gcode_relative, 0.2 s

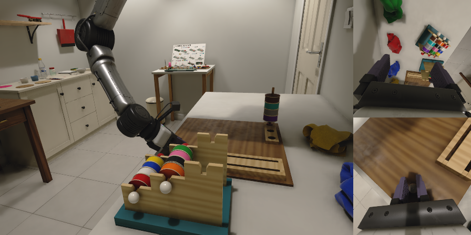R 65 -204 32, -54 55 -64, 71 70 0, 20. L 606 136 401, 0 0 -100, 0 -100 0, 94. Base. Camera 654 6 356, -88 -31 -35, -32 95 -6

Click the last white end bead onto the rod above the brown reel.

T1 G91 G1 X-4.4 Y4.4 Z12.7 A0.0 B0.0 C0.0 S0.0
